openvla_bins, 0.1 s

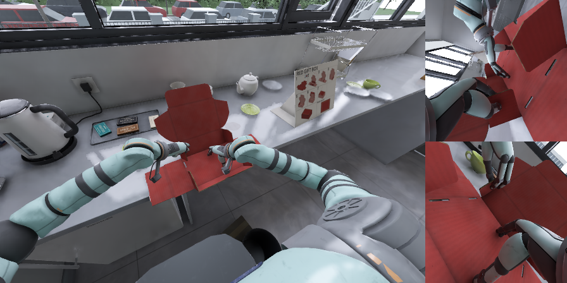R 17 86 623, -8 65 76, -65 -61 45, 81, tips 12 -11 102, 18 89 104, 6 88 106. L -128 47 581, -8 26 96, -87 45 -19, 0, tips 11 -43 101, 17 -52 104, 4 -53 104. Base. Head -25 42. Camera 1381, 5 -67 -74

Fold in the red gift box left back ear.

128 128 128 128 128 128 227 128 128 128 128 128 128 127 129 128 132 134 129 130 120 120 0 128 128 128 128 128 128 128 128 128 128 128 128 128 128
